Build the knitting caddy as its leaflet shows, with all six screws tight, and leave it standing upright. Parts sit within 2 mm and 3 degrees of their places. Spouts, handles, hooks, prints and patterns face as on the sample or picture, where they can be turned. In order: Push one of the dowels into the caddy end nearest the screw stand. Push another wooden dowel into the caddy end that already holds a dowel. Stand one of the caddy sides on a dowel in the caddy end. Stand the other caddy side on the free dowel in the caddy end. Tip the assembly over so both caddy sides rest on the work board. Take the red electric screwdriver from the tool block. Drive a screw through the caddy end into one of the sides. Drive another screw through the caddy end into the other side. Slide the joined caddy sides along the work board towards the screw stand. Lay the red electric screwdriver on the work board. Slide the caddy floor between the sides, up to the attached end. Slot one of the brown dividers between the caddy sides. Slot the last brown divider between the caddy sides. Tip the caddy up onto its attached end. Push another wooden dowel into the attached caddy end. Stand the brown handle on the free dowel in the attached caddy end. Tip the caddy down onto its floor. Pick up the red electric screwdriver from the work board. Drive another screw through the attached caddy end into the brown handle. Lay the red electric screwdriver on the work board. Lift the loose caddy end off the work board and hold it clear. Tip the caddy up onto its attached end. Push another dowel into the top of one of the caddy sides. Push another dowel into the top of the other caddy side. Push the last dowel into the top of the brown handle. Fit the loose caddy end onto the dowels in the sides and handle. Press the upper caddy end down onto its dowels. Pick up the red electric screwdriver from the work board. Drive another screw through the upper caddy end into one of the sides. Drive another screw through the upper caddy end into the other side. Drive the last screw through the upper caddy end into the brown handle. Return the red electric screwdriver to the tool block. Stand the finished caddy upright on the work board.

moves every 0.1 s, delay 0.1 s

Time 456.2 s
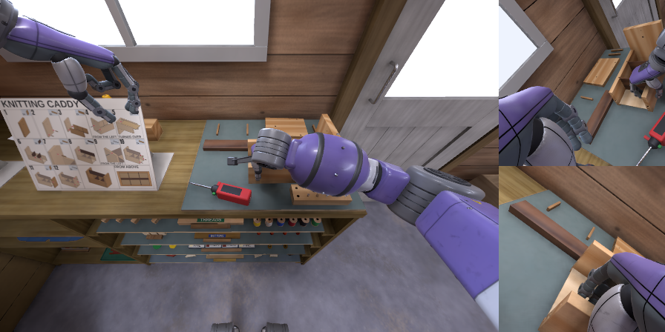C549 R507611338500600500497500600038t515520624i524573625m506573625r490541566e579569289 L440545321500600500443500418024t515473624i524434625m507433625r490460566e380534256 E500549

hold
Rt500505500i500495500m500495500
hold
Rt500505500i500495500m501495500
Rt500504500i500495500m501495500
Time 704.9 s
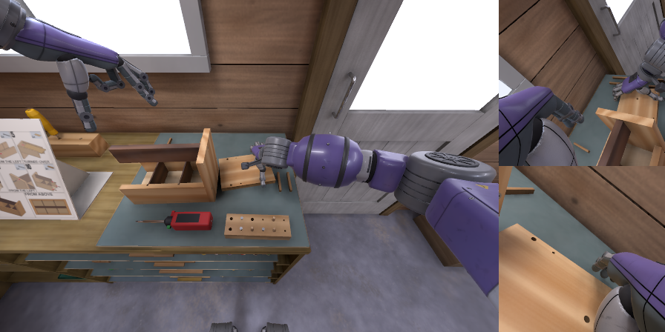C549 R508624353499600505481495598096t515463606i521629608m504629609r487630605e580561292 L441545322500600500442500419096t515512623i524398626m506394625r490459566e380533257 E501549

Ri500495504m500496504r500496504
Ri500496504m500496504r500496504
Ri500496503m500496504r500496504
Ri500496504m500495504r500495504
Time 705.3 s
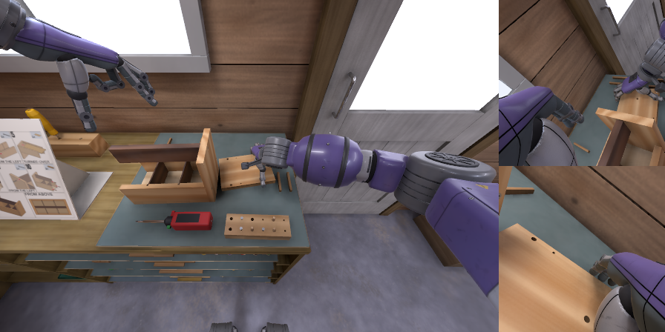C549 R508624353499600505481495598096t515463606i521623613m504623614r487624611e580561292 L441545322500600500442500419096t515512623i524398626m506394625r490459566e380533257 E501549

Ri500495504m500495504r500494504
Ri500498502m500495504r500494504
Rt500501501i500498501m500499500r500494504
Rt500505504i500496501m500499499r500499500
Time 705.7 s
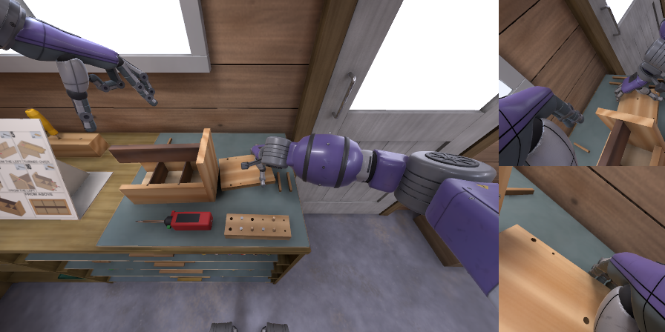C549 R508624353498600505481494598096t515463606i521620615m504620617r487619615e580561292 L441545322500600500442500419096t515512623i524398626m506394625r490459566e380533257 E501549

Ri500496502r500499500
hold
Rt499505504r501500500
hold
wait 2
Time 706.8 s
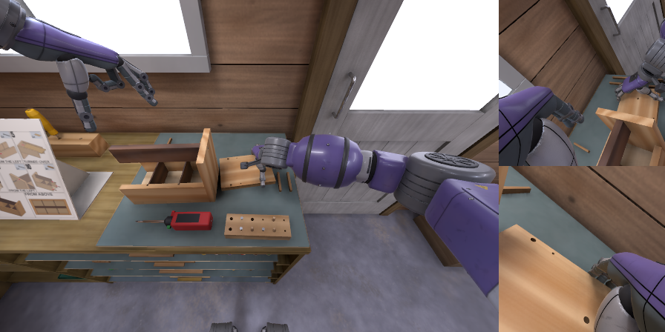C549 R508624351499600505486495599096t514465607i521620615m504620616r488620613e580562292 L441545322500600500442500419096t515512623i524398626m506394625r490459566e380533257 E501549

R504503481501508499500
R502503480501504500500
R501503483
R501503488
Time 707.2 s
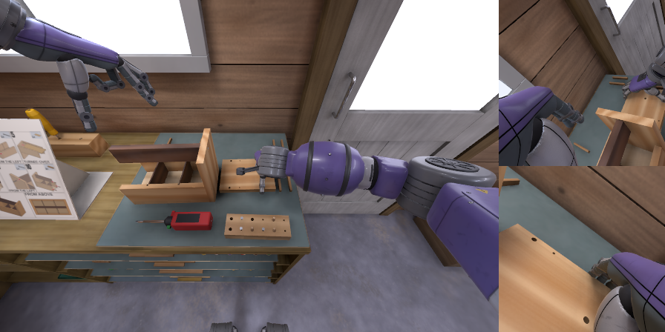C549 R510624344499600505496495600096t515464607i521620615m504620616r487620614e582564290 L441545322500600500442500419096t515512623i524398626m506394625r490459566e380533257 E501549

R501503493
hold
hold
hold
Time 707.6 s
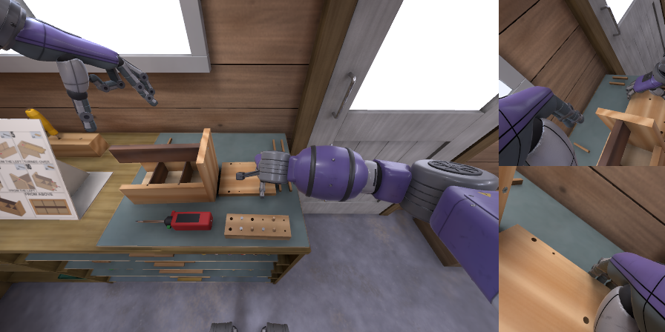C549 R510624342499600505496495600096t516464607i521620616m504620617r487620614e582564290 L441545322500600500442500419096t515512623i524398626m506394625r490459566e380533257 E501549

Rt498503502r501499500
hold
hold
hold
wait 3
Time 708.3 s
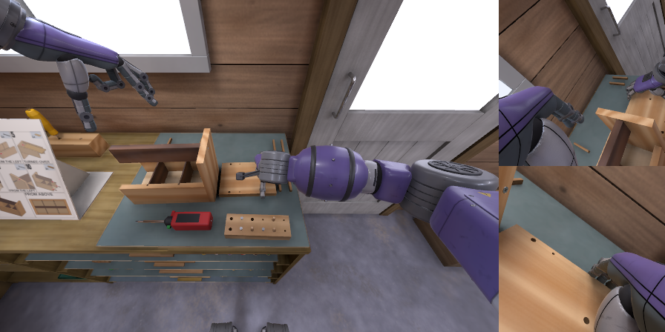C549 R510624342499600505496495600096t515464606i521620616m504619617r487620613e582564290 L441545322500600500442500419096t515512623i524398626m506394625r490459566e380533257 E501549

hold
hold
Rt501503502r499500500
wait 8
R500502502499500500500t500502502i500498501m500499501
R500500504t500501500i500499500m500499500
R500498506498501499500t500500499i500501499m500501499r500501499
R500496507497501499500i500502498m500502498r500502499
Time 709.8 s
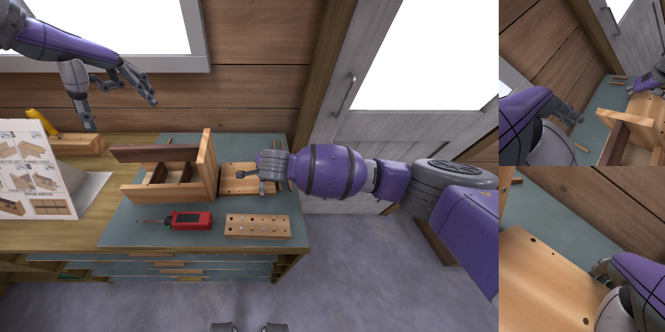C549 R510624343499600504496496600096t515463606i521620616m504619617r487620613e581564290 L441545322500600500442500419096t515512623i524398626m506394625r490459566e380533257 E501549

R500496506i500503498m500503498r500503498
R500499504499500500500i500507495m500508494r500508494
R500503501499500500500i500509492m500509493r501508493
R500503500t500500501i500507494r501507493
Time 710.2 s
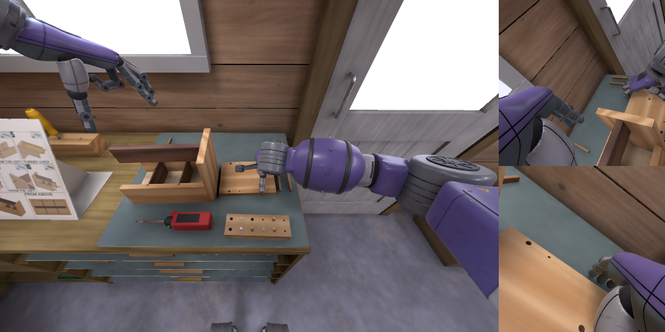C549 R510623345500600501497499600096t515464605i521625612m504625612r487626609e580563291 L441545322500600500442500419096t515512623i524398626m506394625r490459566e380533257 E501549

R500502500
hold
Rr500501500
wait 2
Ri503498502m500498502r497498502
Ri502498502r498498502
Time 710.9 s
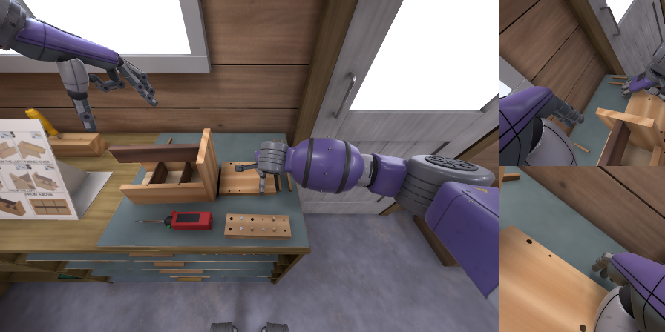C549 R510623345500600500497500600096t515463606i521630607m504630608r488631605e580563291 L441545322500600500442500419096t515512623i524398626m506394625r490459566e380533257 E501549

Ri501498502m500498502r499497503
Ri500498502m500498503r500497503
Rr500497503
Ri500498502r500496503
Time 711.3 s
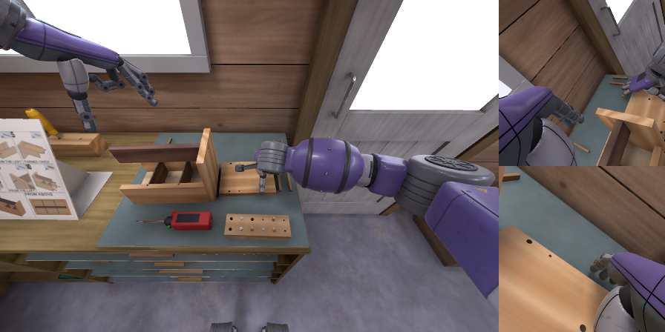C549 R510623345500600500497500600096t515463606i523627610m504628611r486628608e580563291 L441545322500600500442500419096t515512623i524398626m506394625r490459566e380533257 E501549

Ri500498502m500498502r500496503
Rm500498502r500495503
Ri500498502m500498502r500496503
Rm500498502r501496503
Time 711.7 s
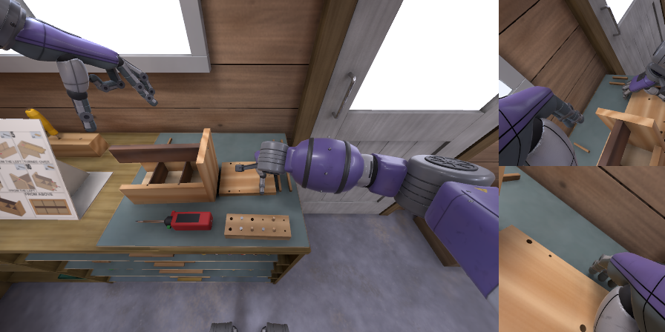C549 R510623345500600500497500600096t515463606i523625612m504625614r486622612e580563291 L441545322500600500442500419096t515512623i524398626m506394625r490459566e380533257 E501549

Ri500498502m500497502r501496502
Rm500497502r501495502
Ri500498502m500497502r500495502
Rm500497502r500496502
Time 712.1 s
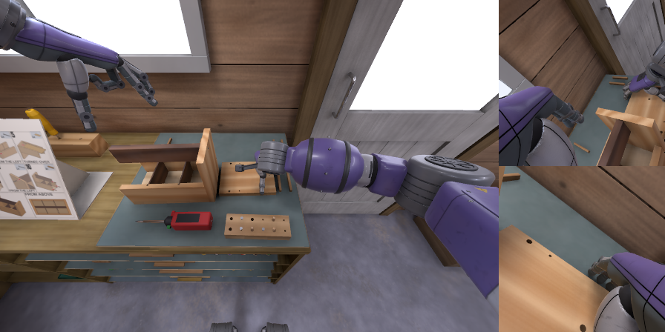C549 R510623345500600500497500600096t515463606i523623614m504622616r487617615e580563291 L441545322500600500442500419096t515512623i524398626m506394625r490459566e380533257 E501549

R500500500502500500500i499498502m500497502r500497502
R500499499503500500500i499498502m500496502r500497502
R500498498505500500500m500496502r500497502
R500497498507500500500i500498502m500496502r500496502e504500499
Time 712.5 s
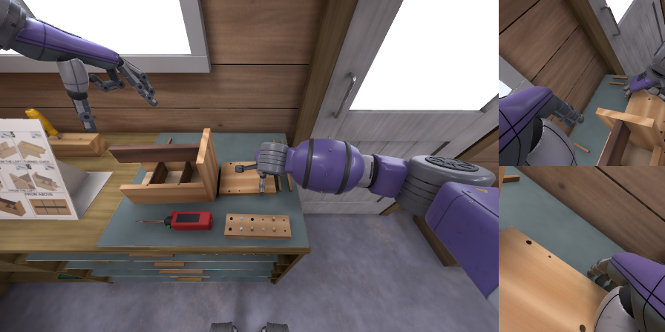C549 R510623345500600502497498600096t515463606i522621616m504618619r487613617e581563291 L441545322500600500442500419096t515512623i524398626m506394625r490459566e380533257 E501549

R500495497509500500500i500497502m500496502r500495502
R500493496511500500500i500495503m500496502
R500493496512500501500i500494503m500496502
R500493496512500501500i500494503m500496502
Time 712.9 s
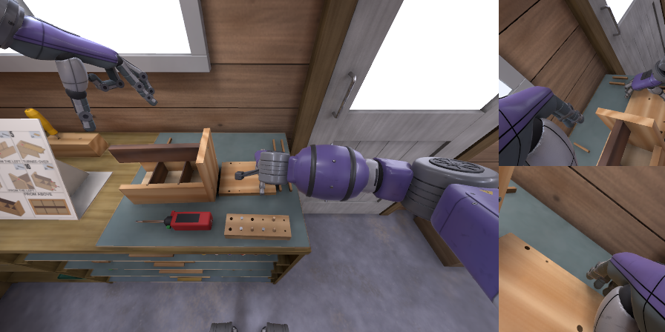C549 R510620344500599516497484599096t515464606i522617619m504613621r487608619e583564289 L441545322500600500442500419096t515512623i524398626m506394625r490459566e380533257 E501549

R500493495511500500500i500494503m500496502
R500493495511500500500i500494502m500495501
R500494496510500500500i499494502m500495501
R500495496509500500500i499494502m500495501e501502497
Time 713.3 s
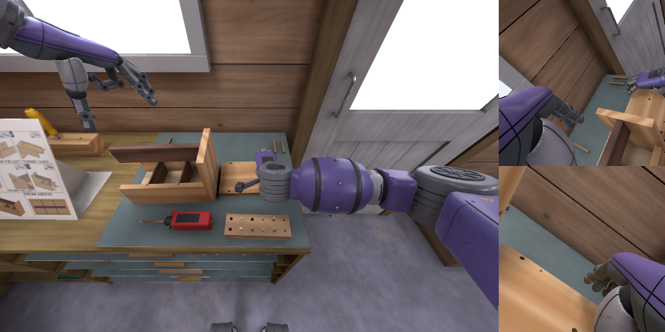C549 R510617342499595532497468595096t515463606i522609623m504608623r487608619e585567287 L441545322500600500442500419096t515512623i524398626m506394625r490459566e380533257 E501549

R500496497507500500500i500497501
R500498498504500500500i500498501m500496501
R500500498i500497501m500497501
hold
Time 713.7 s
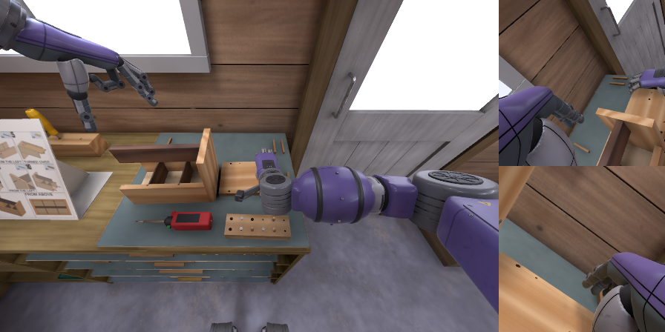C549 R510615342499591541497459591096t515464606i521605624m504603624r487608619e585567286 L441545322500600500442500419096t515512623i524398626m506394625r490459566e380533257 E501549

R500500500500500500500i500496501
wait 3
Ri500499500
hold
hold
Ri500498500
Ri500498501
Ri500498501
hold
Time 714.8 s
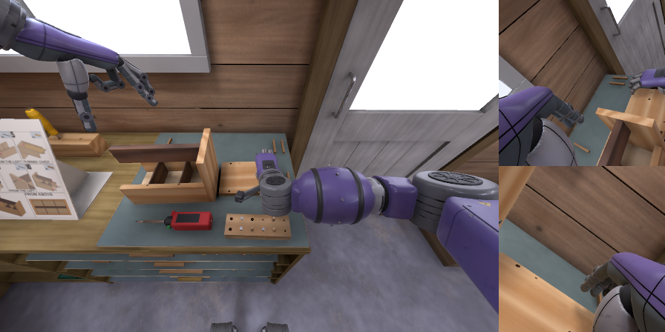C549 R510615341499591541497459591096t515464606i521598626m504601625r487608619e585567286 L441545322500600500442500419096t515512623i524398626m506394625r490459566e380533257 E501549

Ri500501500
Ri500502499
Ri500503499
hold
Ri500499500
Ri500499500
hold
Ri500499500
hold
Ri500498500
Ri500498500
Ri500498501
Ri500498501
hold
Ri500501500
hold
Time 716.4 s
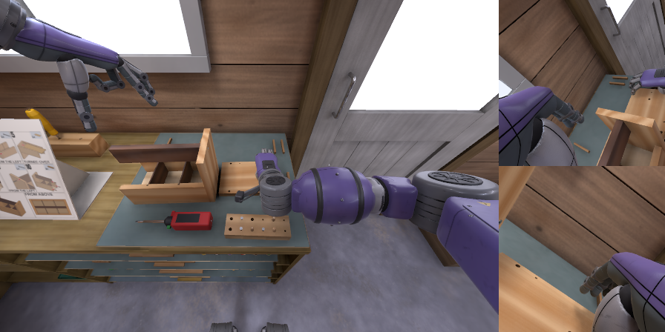C549 R510615341499591541497459591096t515464606i521598626m504601625r487608619e585567286 L441545322500600500442500419096t515512623i524398626m506394625r490459566e380533257 E501549

hold
Ri500502499
hold
Ri500501500
Ri500499500
hold
Ri500500501
Ri500499500
Ri500501500
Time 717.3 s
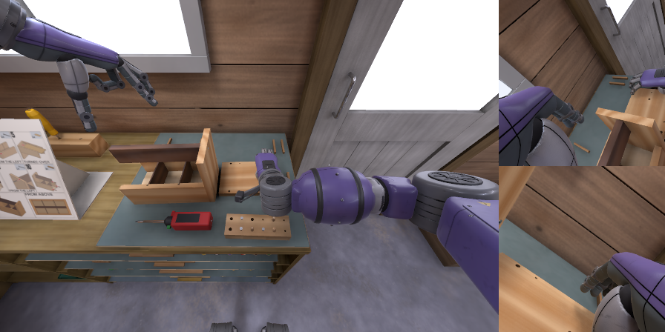C549 R510615341499591541497459591096t515464606i521598626m504601625r487608619e585567286 L441545322500600500442500419096t515512623i524398626m506394625r490459566e380533257 E501549

Ri500503499
Ri500502499
Ri500502500
hold
Ri500500501
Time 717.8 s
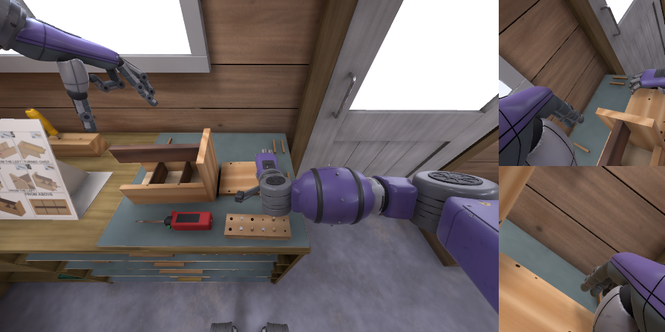C549 R510615341499591541497459591096t515464606i521601626m504601625r487608619e585567286 L441545322500600500442500419096t515512623i524398626m506394625r490459566e380533257 E501549

Ri500500499
Ri500502499
hold
Ri500503499
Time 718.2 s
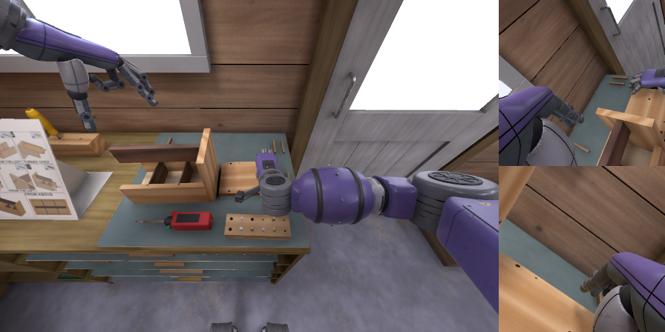C549 R510615341499591541497459591096t515464606i521598626m504601625r487608619e585567286 L441545322500600500442500419096t515512623i524398626m506394625r490459566e380533257 E501549

Rm500506499r500502500
hold
Rm500506499r500503500
Rm500506498r500503499
Rm500506499r500503499
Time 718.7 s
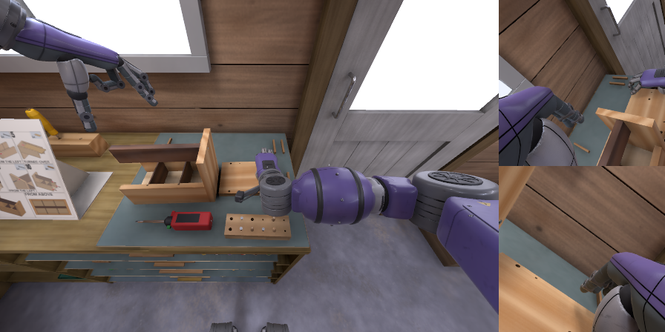C549 R510615341499591541497459591096t515464606i521598627m504609624r487611619e585567286 L441545322500600500442500419096t515512623i524398626m506394625r490459566e380533257 E501549

Rr500503499
hold
Rm500502500
Rm500502500r500501500
Rm500502500r500501500
Rm500502500r500501500
Rm500502500r500501500
Rm500502500r500502500
Rm500502500
R500501501499500500500m500503500r500502499
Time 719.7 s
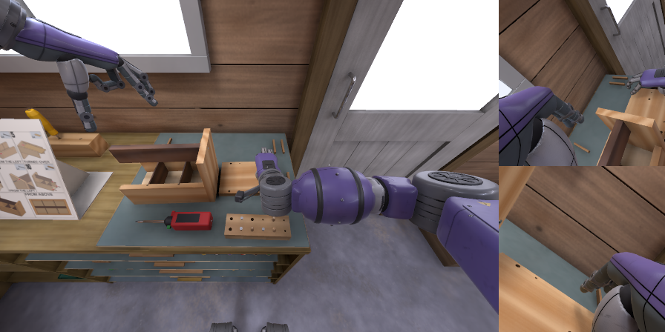C549 R510615341499591541497459591096t515464606i521598627m504617623r487617618e585567286 L441545322500600500442500419096t515512623i524398626m506394625r490459566e380533257 E501549

R500503503495500500500
R500505505491500500500m500502500
R500507507487500500500
R500509508484500499500
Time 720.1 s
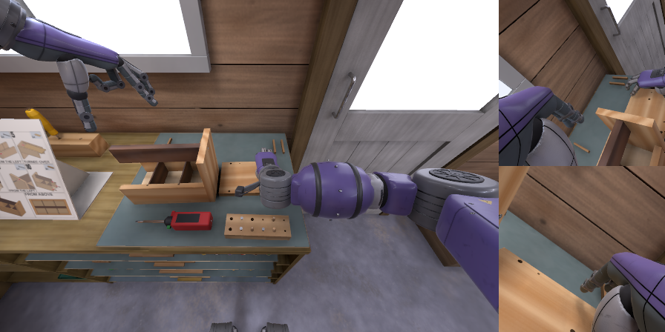C549 R510618343499596529497471596096t515464606i521598627m504620623r486618617e584566288 L441545322500600500442500419096t515512623i524398626m506394625r490459566e380533257 E501549

R499510509483500499500e493490510
R499509509485500500500e493490509
R499508507488500500500
R501511504490500500500i502503499
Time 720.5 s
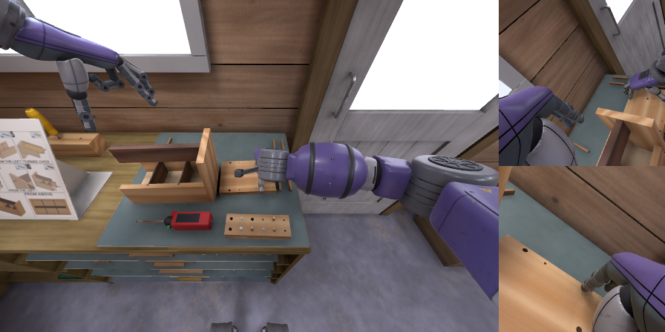C549 R509620346500600509497491600096t515464606i520600626m504620623r486618617e581562292 L441545322500600500442500419096t515512623i524398626m506394625r490459566e380533257 E501549

R502514501i503503499
R502516500495500499500i504503499
R502516500i504503499
Ri504503499
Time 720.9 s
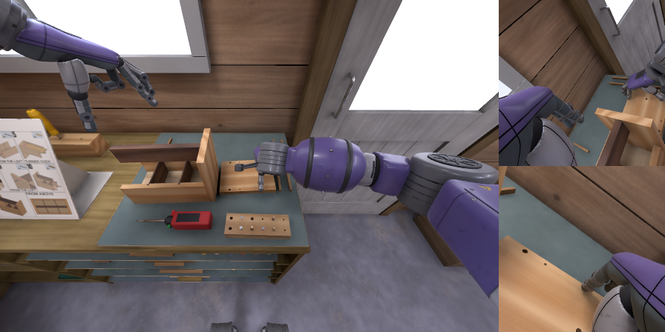C549 R509620347499600507497493600096t515464606i520600626m504620623r486618617e581562292 L441545322500600500442500419096t515512623i524398626m506394625r490459566e380533257 E501549

Ri504503499
Ri504503499
hold
Ri503503499m500492502r501493503
Ri502502500
Rm500492502r500492503
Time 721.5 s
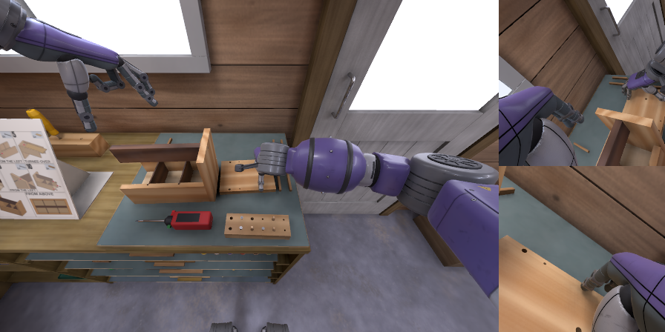C549 R509620347499600508497492600096t515464606i521601626m504616624r487615619e581562292 L441545322500600500442500419096t515512623i524398626m506394625r490459566e380533257 E501549

Rm500492502r500492502
Rm500492502r500493502
Rr500494501
Ri501500500r500495501
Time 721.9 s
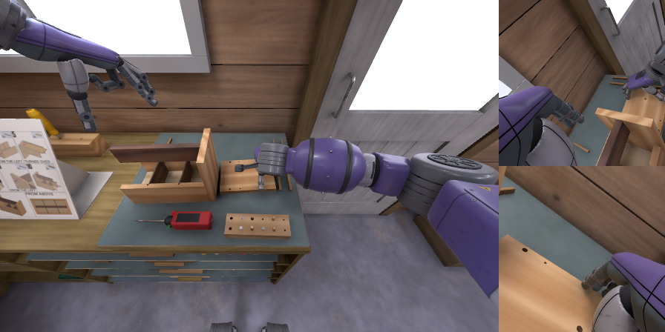C549 R509620347499600508497492600096t515464606i521603625m504612625r487605621e581562292 L441545322500600500442500419096t515512623i524398626m506394625r490459566e380533257 E501549

hold
Rr500497500
Rr500497500
Rr501496500
Ri501500500r501495500
Rr501494501
Rr501493501
Rr500492501
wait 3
Rr499494501
Rr499495501
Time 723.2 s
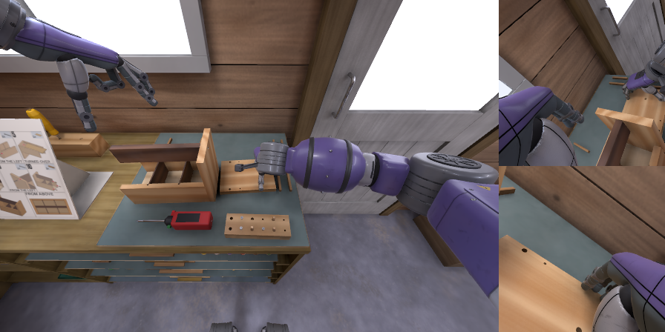C549 R509620347499600508497492600096t515464606i521602625m503611626r487597622e580562292 L441545322500600500442500419096t515512623i524398626m506394625r490459566e380533257 E501549

Rr499496501
Ri500501500
Rr499497501
Ri501500500
Rr499498501
Rr500498501
Ri501500500
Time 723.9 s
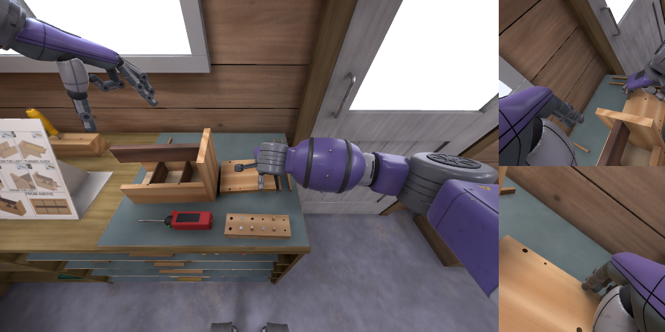C549 R509620347500600508497492600096t515464606i520602625m503611626r487597622e580562292 L441545322500600500442500419096t515512623i524398626m506394625r490459566e380533257 E501549

Rr500499501
Rr500499500
Rr501500500
hold
hold
hold
Rr500501500
hold
hold
hold
Rr499501500
hold
Rr499501501
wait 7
R503514497495500500500i500499500
R503513497497500500500i500499500
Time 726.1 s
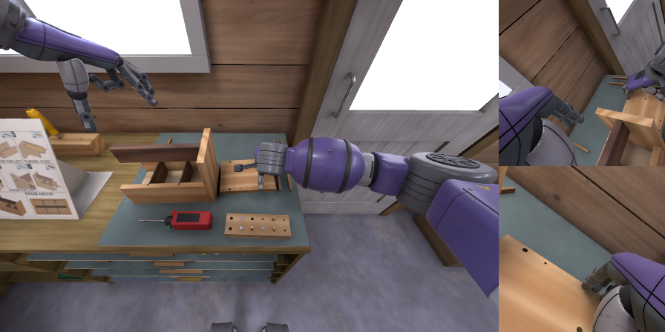C549 R509620347500600508497492600096t515464606i520602625m503611625r487598622e580562292 L441545322500600500442500419096t515512623i524398626m506394625r490459566e380533257 E501549

R502510497500500500500i500499500
R502507496502500500500
R502503495505500500500r500499500
R502499494507501500500r500499500
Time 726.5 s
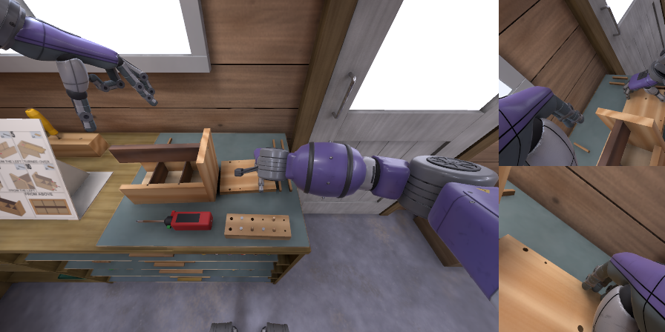C549 R509621346500599514496486599096t515464606i521603625m504611626r487599622e582564290 L441545322500600500442500419096t515512623i524398626m506394625r490459566e380533257 E501549

R501495494509501500500m500497500
R500494495510500501500i500501500m500499500
R500494495511500501500i500501500m500499500e505503496
R500494495511500500500
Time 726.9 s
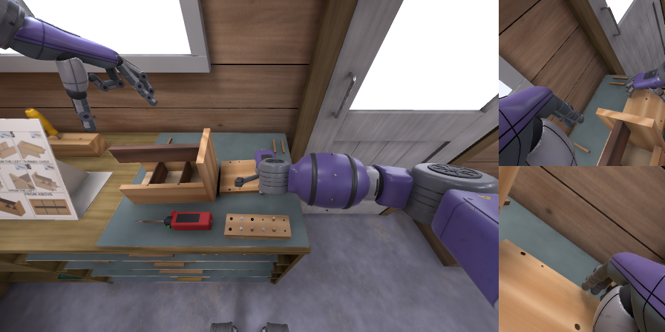C549 R510618344499596528497472596096t515464606i521602625m504606626r487598622e584566288 L441545322500600500442500419096t515512623i524398626m506394625r490459566e380533257 E501549

R500494495510500500500
R500496496508500500500
R501498497506500500500
R500499498504500500500
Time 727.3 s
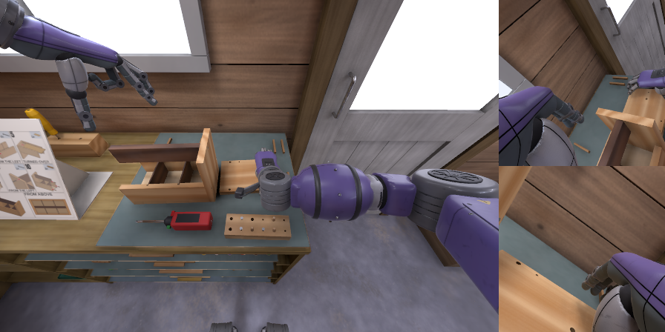C549 R510616343499591541497459591096t515464606i521603625m504605626r487598622e584567287 L441545322500600500442500419096t515512623i524398626m506394625r490459566e380533257 E501549

hold
hold
R500500500
hold
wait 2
